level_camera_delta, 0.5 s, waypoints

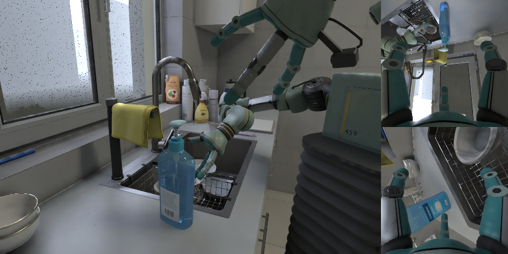R 3 335 688, -72 59 -36, 69 67 -28, 142, tips 0 -82 147, 71 41 146, -71 41 146. L 90 23 398, -46 74 48, -37 33 -87, 142, tips 0 82 147, 71 -42 147, -71 -41 147. Camera 635, 0 28 96, 100 -2 0

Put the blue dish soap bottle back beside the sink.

R510456410454460483500i500500501m500500501 L500500500t500500500i500500500m500500500
